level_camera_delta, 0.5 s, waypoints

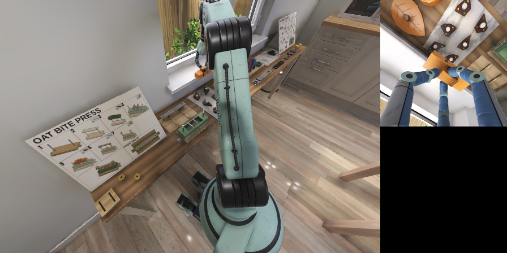R 85 395 730, 3 99 12, -62 12 -78, 21, tips 0 -17 144, 17 9 145, -16 9 145. Base. Camera 628, 0 81 59, 100 0 0

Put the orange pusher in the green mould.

R500500500500500500485t500504499i485495493m512497495 B509542500
